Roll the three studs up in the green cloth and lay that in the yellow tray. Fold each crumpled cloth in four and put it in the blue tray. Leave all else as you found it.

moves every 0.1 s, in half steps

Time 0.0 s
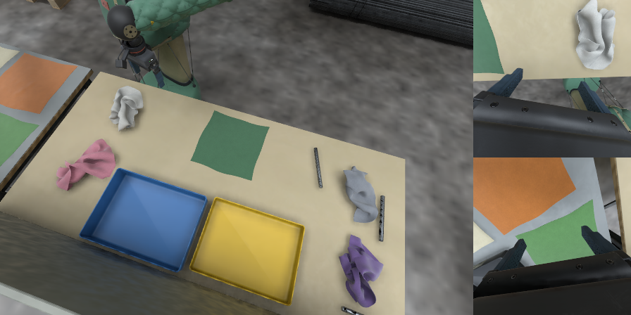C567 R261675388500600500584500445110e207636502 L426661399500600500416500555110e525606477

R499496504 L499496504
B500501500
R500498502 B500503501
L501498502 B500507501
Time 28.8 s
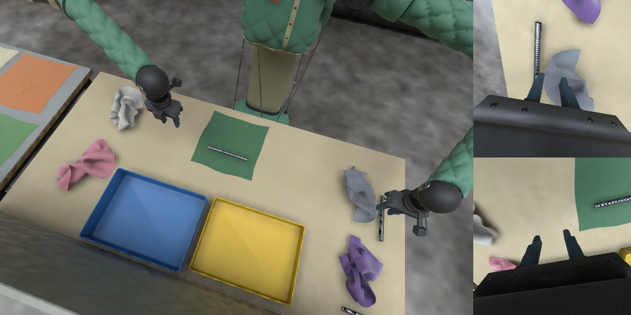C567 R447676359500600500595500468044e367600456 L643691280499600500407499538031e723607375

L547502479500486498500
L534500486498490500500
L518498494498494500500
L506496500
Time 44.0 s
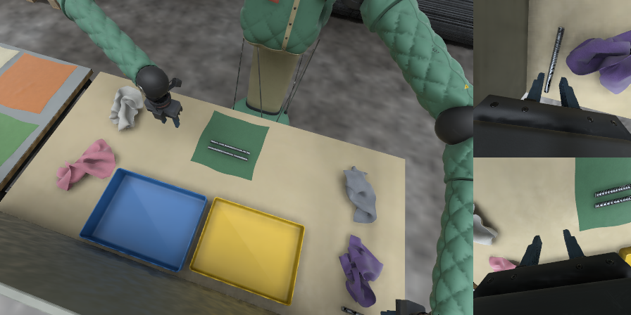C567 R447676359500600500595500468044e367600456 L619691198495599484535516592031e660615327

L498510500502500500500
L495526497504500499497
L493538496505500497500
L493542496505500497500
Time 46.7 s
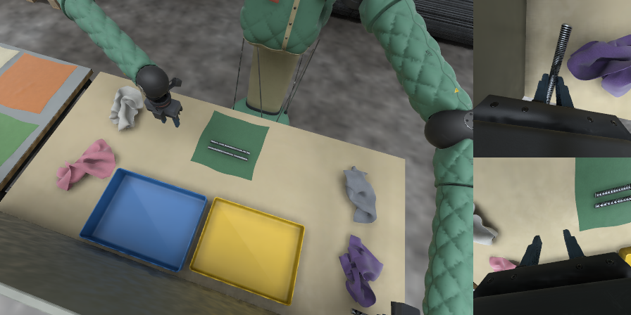C567 R447676360500600500595500468044e367600456 L618693198497599489535512593016e654616325

L475442560
L466448578502500500500e552476515
L459458587504500501500
L455474581
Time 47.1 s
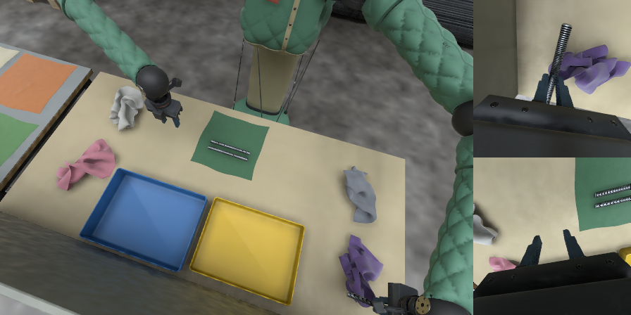C567 R447676360500600500595500468044e367600456 L611683212497599490535511593016e670609331

L454488575502498499500
L451498572502498499500
L451498570504500501500e503502503
L451498572e503500503
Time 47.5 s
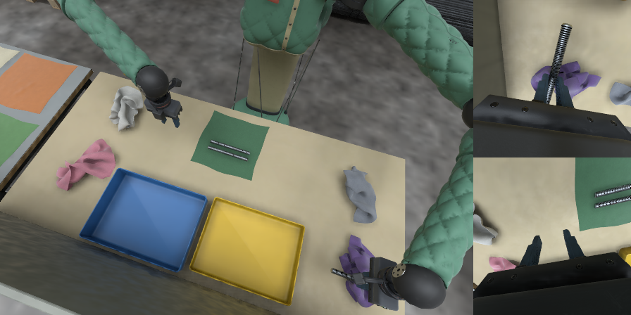C567 R447676359500600500595500468044e367600456 L601682228498600491534509594016e677608335

L449496572502500500500e498504500
L446498573e495506497
L443498572
L443498570502500500500
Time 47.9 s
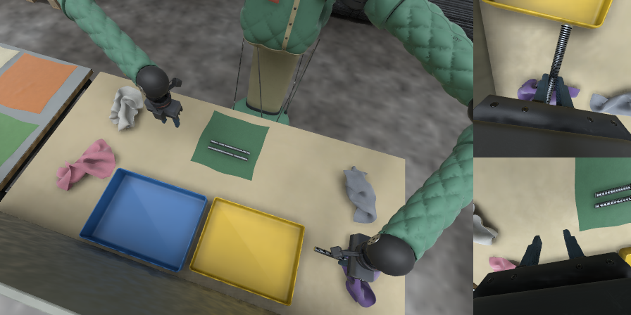C567 R447676360500600500595500468044e367600456 L590682243498600492534509594016e681608337

L441496570
L441498570502500499500
L441500570e473506485
L439500571502498500500e473502485
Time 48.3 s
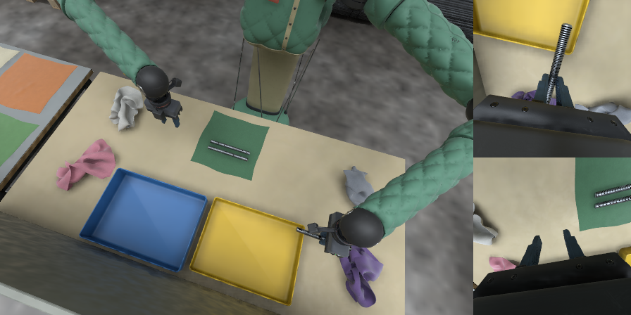C567 R447676359500600500595500468044e367600456 L579682256498600493534507594016e680608336

L439498569
L439498571502500500500
L439500569
L439500571
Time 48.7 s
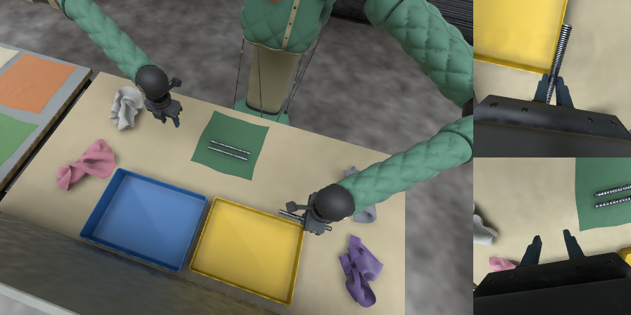C567 R446676360500600500595500468044e367600456 L564683273498600494533507594016e677609334

L437500571502500500500e460506480
L440500567
L440500567502500499500
L439500571
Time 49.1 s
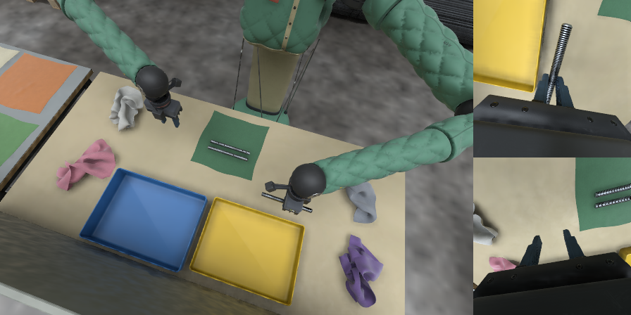C567 R446676359500600500595500468044e367600456 L552684286498600494533506594016e670610331

L439500569
L441502570502500500500e450508479
L441502570
L444500568
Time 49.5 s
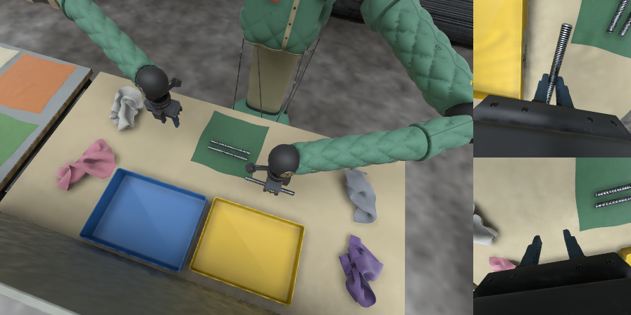C567 R446677360500600500595500468044e367600456 L538685301499600496533505594016e661612327

L443502570502500500500
L446502567
L448502567502500499500e440512483
L446506573e434514483
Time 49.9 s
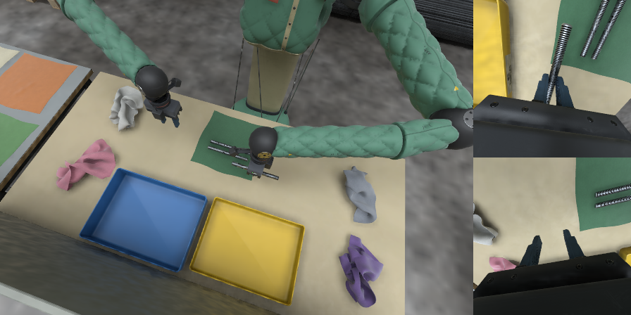C567 R446677360500600500595500468044e367600456 L526686315499600496532504595016e650614324

L443512578502500500500e432518485
L443520580504500501500
L440524584504500499500
L444528581
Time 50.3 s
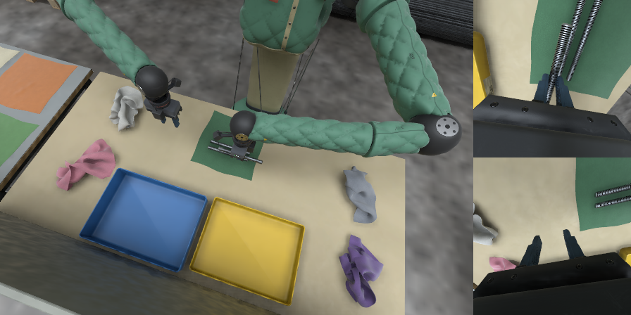C567 R446677360500600500595500468044e367600456 L511691335500600499532501595016e636619321

L452530568502500500500
L467530549
L480526530502500500500
L490522514
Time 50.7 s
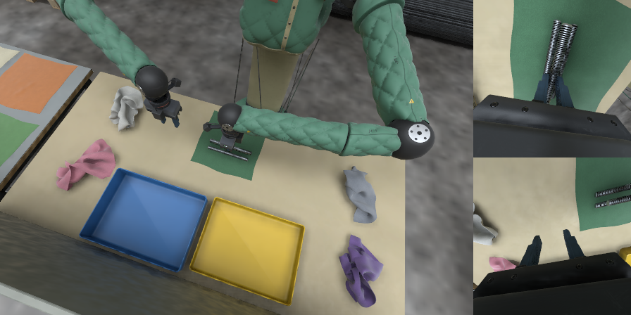C567 R446677360500600500595500468044e367600455 L504698345500600500532500595016e626625321

L494522507
L497520503e485508500
L497518503e487510501
L500514502e491512502
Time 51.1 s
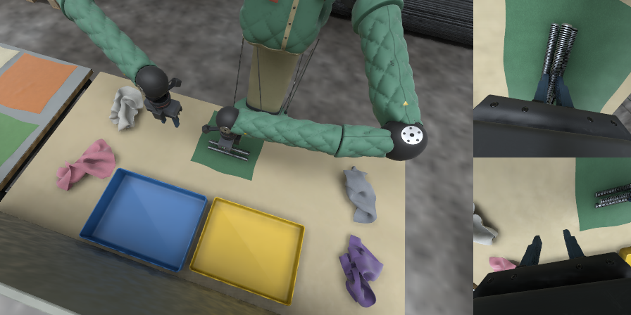C567 R446676360500600500595500468044e367600455 L502704347500600501532499595016e623628321

L501510502
hold
L502498500
hold
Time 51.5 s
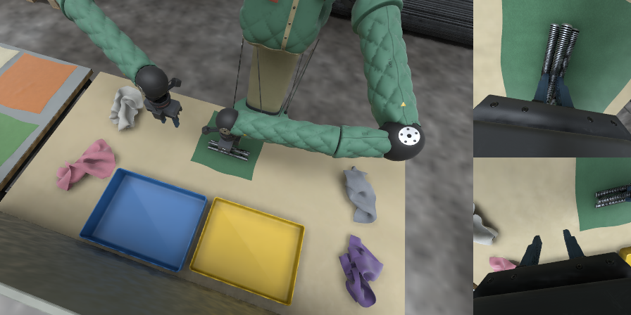C567 R446676360500600500595500468044e367600455 L501705347500600501532499595016e623629322

hold
L501498502
hold
hold
hold
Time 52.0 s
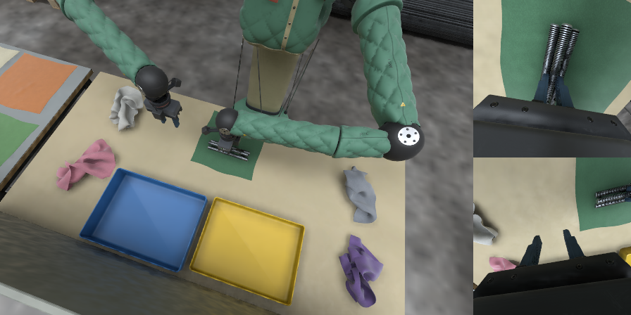C567 R446677360500600500595500468044e367600455 L501706347500600500532499595016e623629322

L503498503500500500510
L503498503500500500506
hold
L502498500
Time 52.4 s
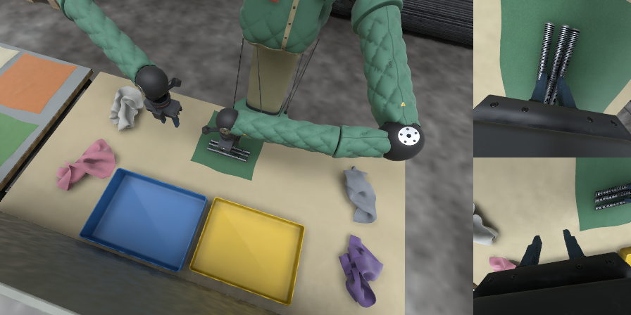C567 R446676360500600500595500468044e367600455 L502706347500600500532499595022e623629322

hold
hold
hold
hold
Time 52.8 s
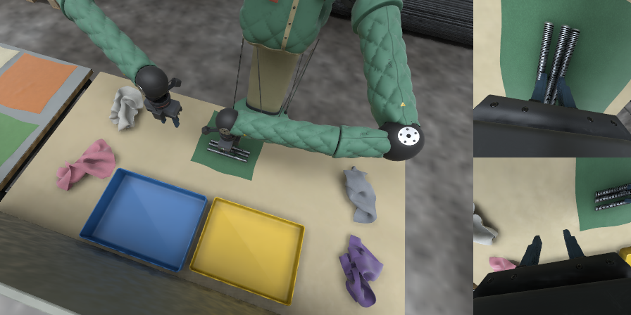C567 R446677360500600500595500468044e367600455 L501706347500600501532499595022e623629322

R504500499 L504482499500498500503
R505506497 L507468498500494500504
R506508493502502499500 L507462498500490500500
R506510491 L507464496500488500500
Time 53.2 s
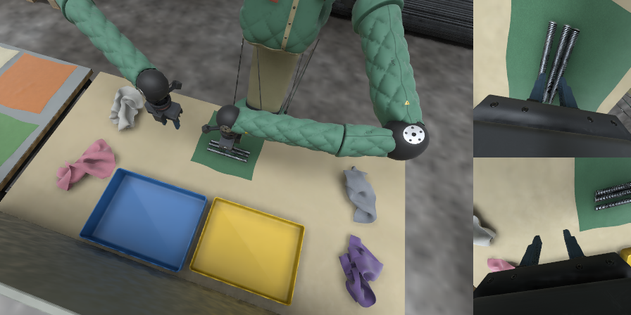C567 R447678358501600501594500467044e367600454 L502700346501600501527499596026e624627321

R506510491500500500500 L508476494500486500500
R506512491 L508490494500484500500
R509512490 L510498492500482500500
R511512488 L511500488500480500503
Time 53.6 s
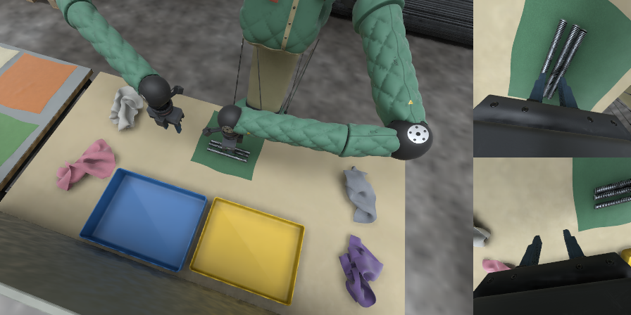C567 R448682356501600500594500467044e368602451 L504698344501600501515499599026e626626321

R514514487 L514500487500476500500
R514514487 L514500485500474500500
R516514485 L515500483500472500500
R517514484500500500497 L513500481500470502500e510504502
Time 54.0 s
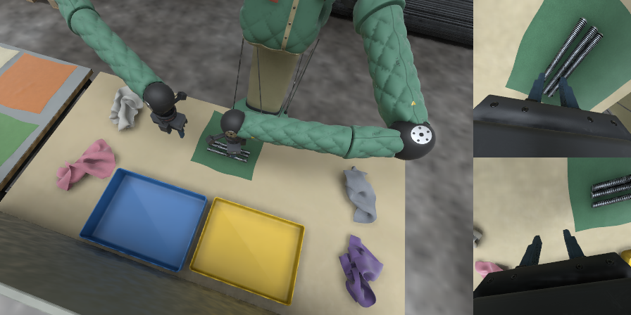C567 R450685353501600501594500467044e370604447 L506699341501600501498499600029e630628322

R517516484 L514502479498466501500
R518518484 L516502477498466500503
R519518482 L516502479500466500500
R521516481 L516502477500464500500
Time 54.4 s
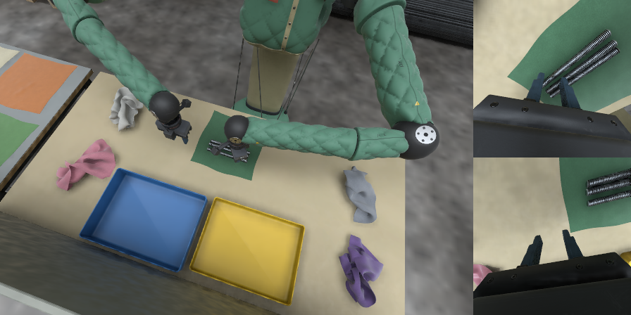C567 R454690348501600501594500467041e372606441 L509700335500600500469500595032e633629323

R521516483e518508461 L516502477500464500500
R519516482 L517502475500464500500
R519516480 L517502475500464500500
R521516483498500501497 L517502475500464500503
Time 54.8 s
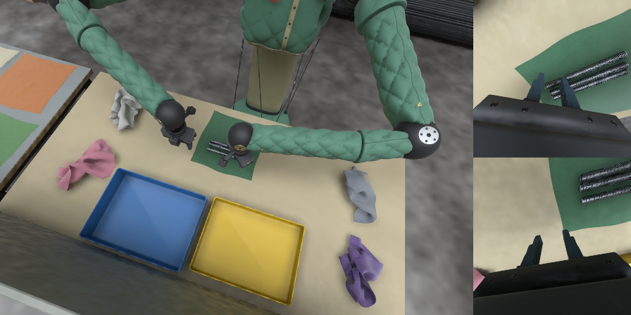C567 R458694344501600501594500467041e375608435 L512701329500600501444500583032e637630324

R521514483498500501497 L516502477500464500500
R519514482500500500500 L516502477500464500500e505508503
R518514484 L514502477500466502500e510502502
R520514485 L514502477500466502500e507508504
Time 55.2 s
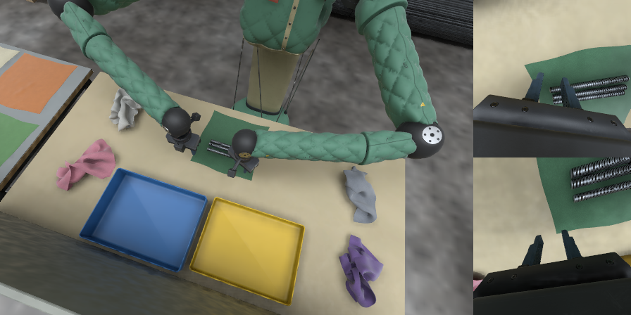C567 R461698340501600501594500467038e378610429 L515702325500600501427499568035e640631325

R518512484 L516502479500468500500
R518512486 L513502481500470500500
R518510488 L513502483498472500500
R516510487 L512502485498476500500
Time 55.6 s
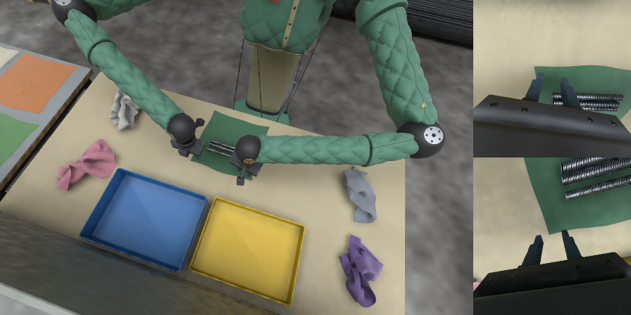C567 R465701337500600501594500467038e380612425 L517703320500600501413499549035e643633326

R513508489 L510500486500478500500
R511508490500500500497 L509500488500480500500
R510506494500500500497 L509500490500484500500
R507502496 L506498491500488500500
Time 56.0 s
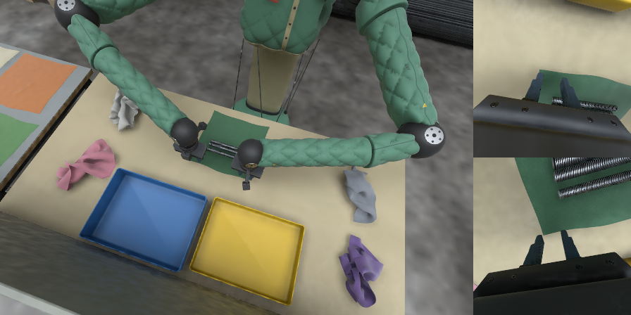C567 R467703334501600501594500467035e382614422 L519704317500600501406500534035e644634327

R505500497
hold
hold
hold
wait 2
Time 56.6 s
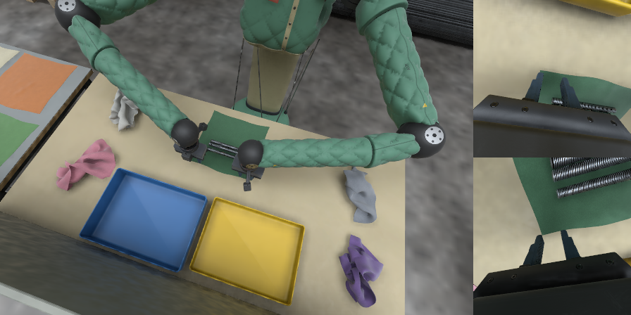C567 R467704334501600501594500467035e383614421 L519703316500600501406500533035e645634327

R501508502 L501508502
R503518503 L501520502
R503524503e509512488 L501524502
R503520503 L501520502
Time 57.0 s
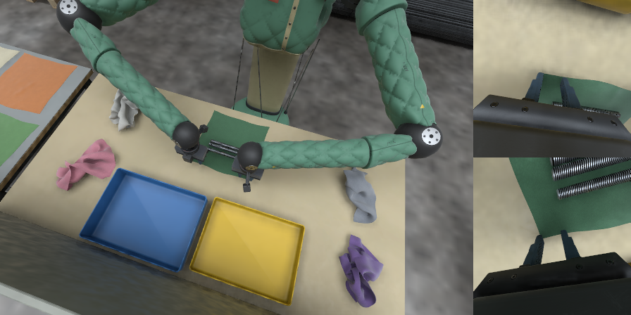C567 R468707334501600501594500467035e383615421 L519707316500600501406500533035e644636327

R503514503 L503516503
R503510503 L501510502
R501506502 L501504502e492502498
R501506502 L502504500
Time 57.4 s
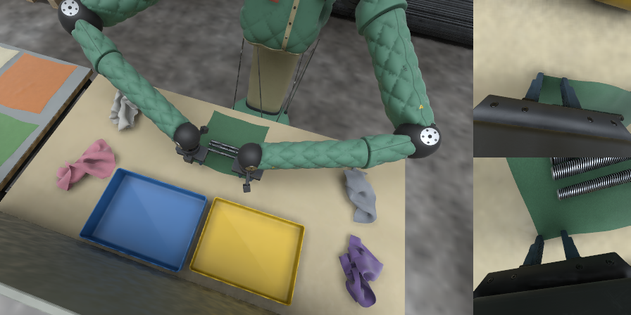C567 R468710334500600500594500467035e384616421 L519710317500600500406500533035e644637327

hold
hold
R504506501500500500496 L500504502500498500496
R506506501500500500490 L498504501500498500490
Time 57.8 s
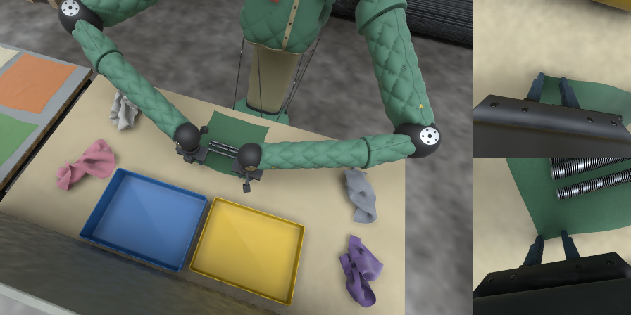C567 R468710334500600500594500467035e384616420 L519710317500600501405500532025e644637327

R506504501 L497504503
R506504501500500500490 L497504503500500500495
R506504501 L497504503
R506504501500500500494 L497502503500500502494
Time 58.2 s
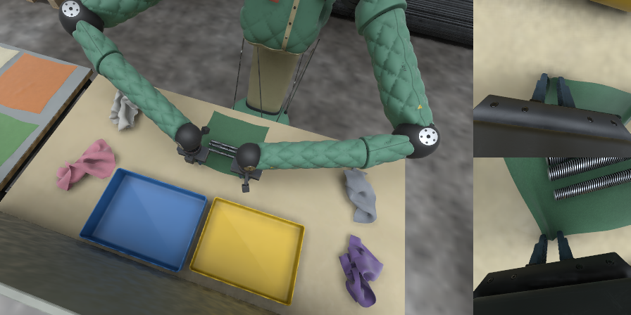C567 R469710334500600500594500467016e384617420 L518710317500600501405500532015e643637327

R506504501 L497502505
R506504501500500500495 L497502505500500500495
R506504501
R506502501500500500497 L497502503500500500497
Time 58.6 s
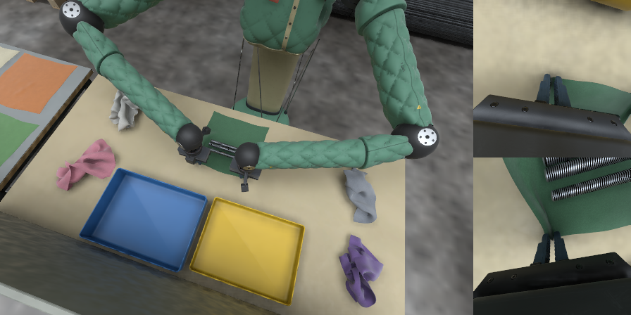C567 R470710333500600500594500467005e385617419 L517710317500600501405499532005e642637327

R506502501 L497502503
R506502501500500500495 L497502505500500500495
R506502501 L497500505
R506502501 L497500505
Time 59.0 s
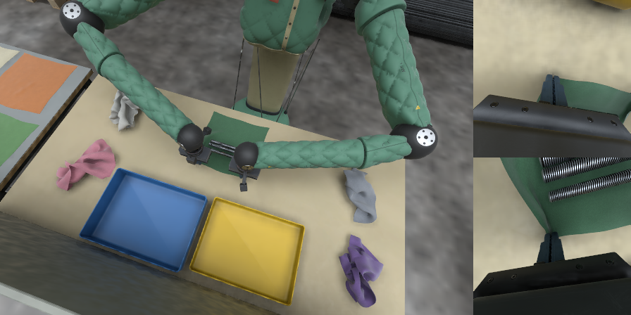C567 R471710333500600500594500467002e385617418 L516710317500600501405500532002e641637327

L497500503
hold
hold
hold
R503494505498500501500 L503494505498500501500
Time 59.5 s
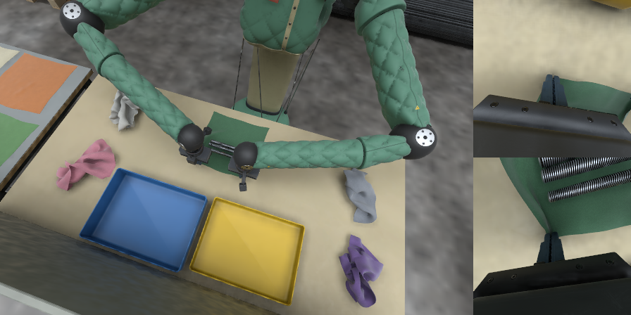C567 R471710333500600500594500467002e385617418 L516710318500600501405500532002e641637327

R504486507495500503500 L502486507493500502500
R506478508491500502500 L504478509491500502500
R506474510491500502500 L503472511491500502500
R505474514491500504500 L503472511491500504500
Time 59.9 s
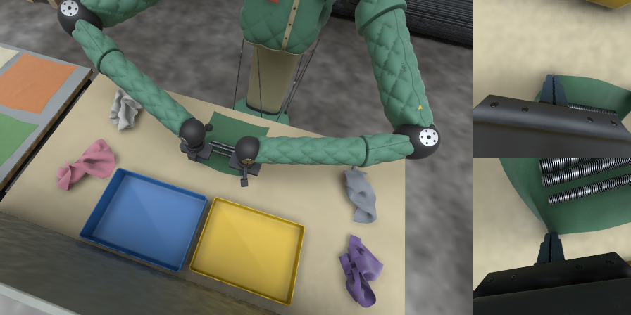C567 R472707334499600496594499467002e384616420 L516707319498600496405500532002e643636327

R505474514489500503500e497490503 L505474514491500504500
R508474517486500505500e494490507 L508474517486500505500
R509474523486500505500e494492509 L509474523484500504500
R511474532484500506500 L511476530484500506500
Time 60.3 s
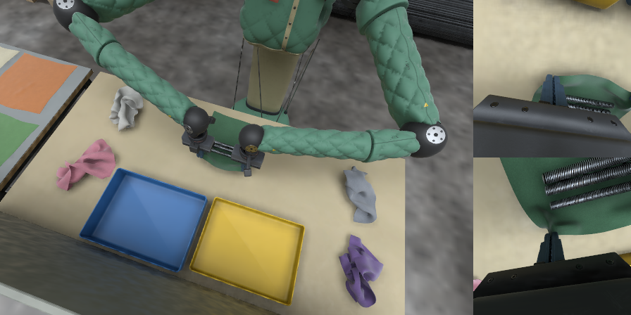C567 R473701338496599486595500467002e381613423 L518701322495599486405500532002e646634327

R512474536482500506500 L513476536482500506500
R513480536482500506500 L513480536482500506500e512498503
R512486534482500506500 L512486534482500506500e510498502
R513494530482500508500 L511492532482500506500e512504503
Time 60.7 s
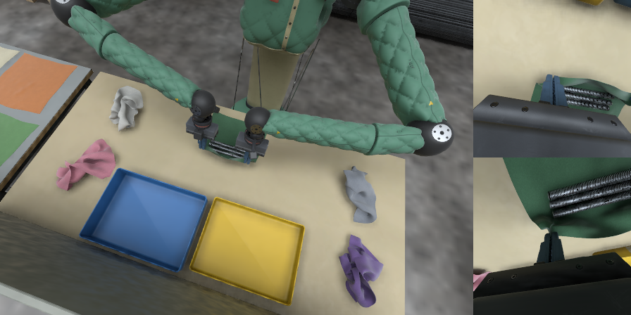C567 R475697345491596472595499467002e379612428 L520697330490596472405500532002e650633328

R512500528482500508500 L511500530482500506500
R510502527482500506500 L510504527482500506500
R510502525482500506500 L510502525482500506500
R509504523482500506500 L509504523482500506500
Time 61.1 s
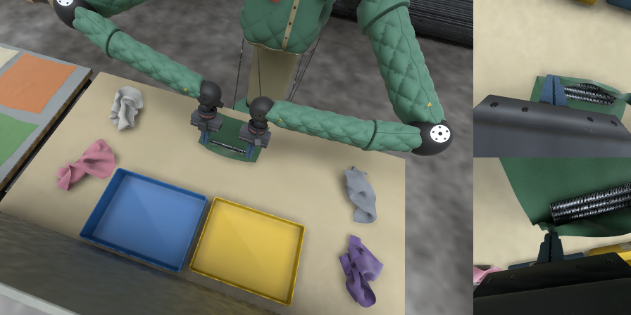C567 R477697351487591460595499467002e378616431 L522697335486590460405500532002e652635329

R509506523484500506500e502514500 L509508523482502506500
R505508520484500506500 L508508518484500506500
R508512517482500506500 L506510516484500506500
R507516514482500506500 L506514516482500506500
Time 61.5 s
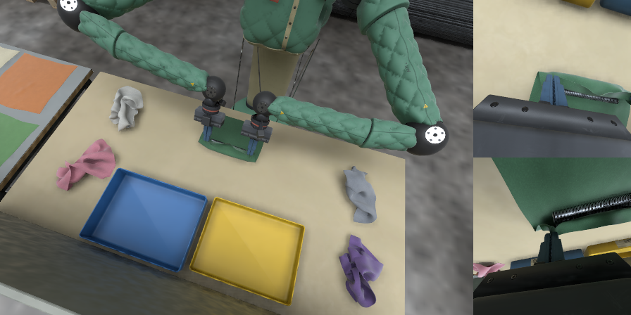C567 R478700355483584448594499467002e378620432 L523700339482584449406499533002e653639331

R507514514484500506500 L506514516482500506500e497516505
R505512514486500505500 L505512512486500505500
R504508509489500503500 L504508509491500504500
R502504507 L502506507
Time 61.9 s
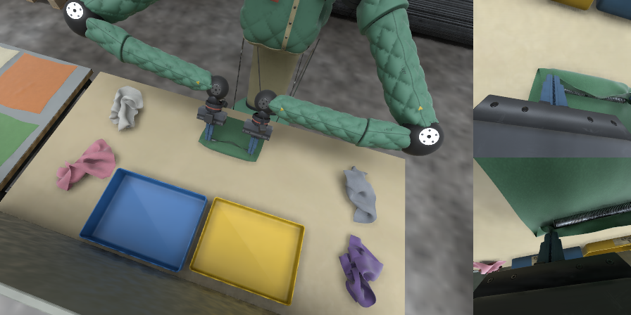C567 R479703357480577440595499467002e378625433 L524703342479577440406499533002e653643332

R503500503498500501500 L501500502498500501500
hold
L501498502
hold
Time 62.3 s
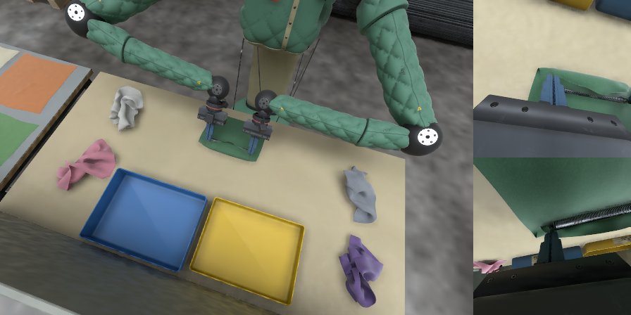C567 R479703357479577439595499467002e378625433 L524703342478577440406499533002e653643332

hold
hold
R502498507 L503500505
R504500509 L506500510
R503500511 L506500510
